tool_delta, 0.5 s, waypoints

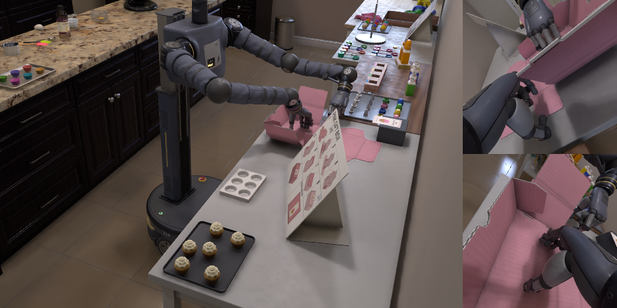R 312 948 1795, 2 100 0, 63 -1 78, 84, tips 15 -2 125, 21 97 125, 4 96 125, -13 97 122, -28 97 106. L 481 943 1884, -9 98 -15, 45 18 87, 27, tips 16 -18 107, 17 -76 107, 6 -43 74, -10 -40 66, -22 -39 60. Base. Camera 964, 1 52 86, 100 -3 0

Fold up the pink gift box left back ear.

R503496517502502499505t502497499i500500500m500504501r500500499l500500500 L498504516500500499501t500500500i500499500m500500500r500500500l501500500 B500500500
